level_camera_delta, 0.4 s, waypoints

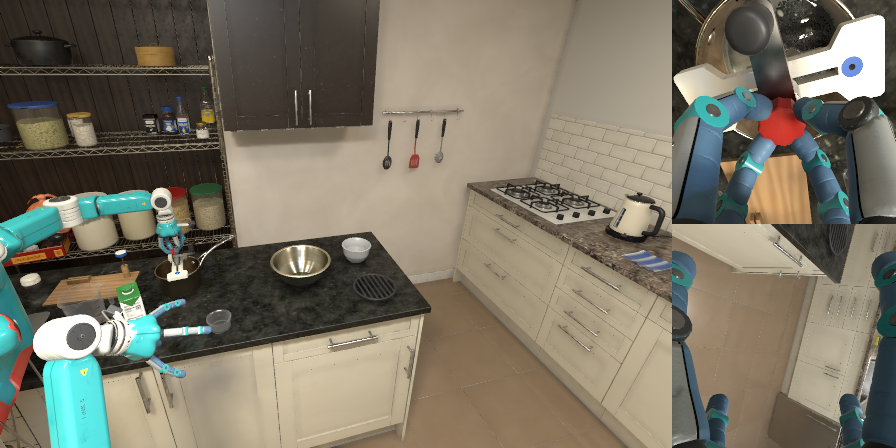R -320 543 550, 46 61 64, 87 -45 -19, 126, tips 0 -73 123, 72 0 123, 0 72 123, -72 0 123. L -624 701 1170, 1 100 1, 78 -1 -63, 21, tips 0 17 123, 19 0 122, 0 -17 122, -15 0 123. Base. Camera 886, 1 44 90, 100 -1 0

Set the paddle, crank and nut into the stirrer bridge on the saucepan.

R500500500 L500505501500500500485t501471479i460503467m504535471r534503473 B500500500
